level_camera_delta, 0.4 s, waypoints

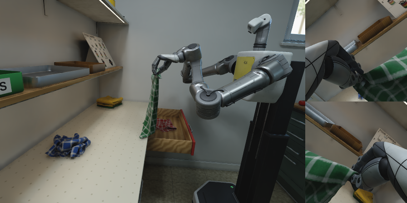R 39 95 1242, -47 88 1, -88 -47 1, 0, tips 18 46 133, 25 57 136, 6 56 135, -11 51 131. L 27 95 976, -47 88 4, 88 48 -7, 0, tips 18 -45 134, 26 -57 136, 7 -56 136, -11 -51 131. Base. Camera 1313, 2 26 97, 100 -7 0

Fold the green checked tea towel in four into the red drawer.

R499501500500500501500t504532482i495477489m500490495r500500500 L499501500500500500500t500492497i498505497m500503499r500499500 B457411501
